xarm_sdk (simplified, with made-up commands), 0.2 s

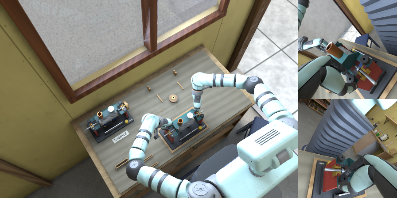R 440 -128 152, 0 -1 -100, -76 65 0, 8, tips 12 24 105, 13 52 106, 6 37 54. L 443 89 150, 1 1 -100, 17 98 1, 8, tips 14 -24 104, 13 -53 105, 6 -37 54. Base. Camera 50 435 1609, 37 -22 -90, -56 -83 -3
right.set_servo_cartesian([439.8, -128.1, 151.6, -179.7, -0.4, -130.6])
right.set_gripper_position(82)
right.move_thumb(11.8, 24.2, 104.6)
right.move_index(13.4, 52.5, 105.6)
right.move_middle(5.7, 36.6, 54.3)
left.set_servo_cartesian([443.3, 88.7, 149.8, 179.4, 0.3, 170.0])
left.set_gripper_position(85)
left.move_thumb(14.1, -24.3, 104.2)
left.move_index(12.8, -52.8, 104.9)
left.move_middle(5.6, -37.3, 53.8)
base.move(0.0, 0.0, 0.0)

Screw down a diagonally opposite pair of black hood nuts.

right.set_servo_cartesian([439.9, -128.7, 151.1, -179.8, 0.3, -159.1])
right.set_gripper_position(0)
right.move_thumb(14.3, 37.3, 101.4)
right.move_index(15.0, 40.3, 101.7)
right.move_middle(5.7, 37.7, 52.4)
left.set_servo_cartesian([442.3, 88.0, 151.3, 179.6, -0.2, 141.5])
left.set_gripper_position(0)
left.move_thumb(13.2, -34.5, 101.2)
left.move_index(14.7, -40.6, 101.1)
left.move_middle(5.9, -37.3, 53.4)
